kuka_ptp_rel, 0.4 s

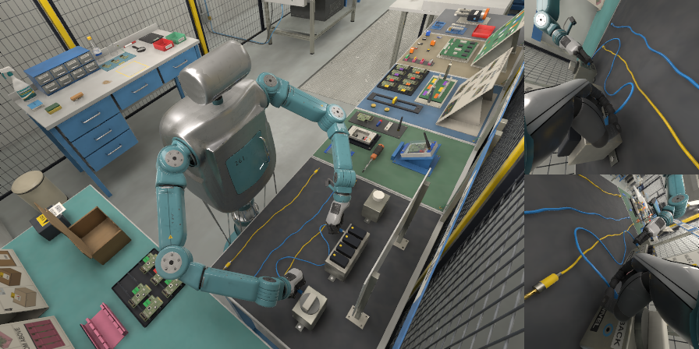R joints 54 47 -70 78 102 -50 -88, 491 -223 36, 28 2 -96, -10 100 0, 0, tips 20 38 105, 19 53 107, 7 45 63. L joints 58 31 -81 85 73 -39 -45, 485 64 34, 29 1 -96, -5 100 -1, 0, tips 18 -38 106, 19 -52 108, 7 -44 65. Torso joints 411. Base. Camera 712 -499 1056, -49 46 -74, 77 62 -13

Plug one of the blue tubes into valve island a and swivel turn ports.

R: PTP_REL {A1 0.18, A2 -0.41, A3 0.15, A4 -0.85, A5 0.21, A6 -0.39, A7 -0.44}
L: PTP_REL {A1 0.45, A2 -1.00, A3 0.40, A4 -2.25, A5 1.83, A6 -0.36, A7 -2.11}
L: GRIP(0.3)
L: SET_middle({middle_x 0.0, middle_y -1.0, middle_z -1.4})
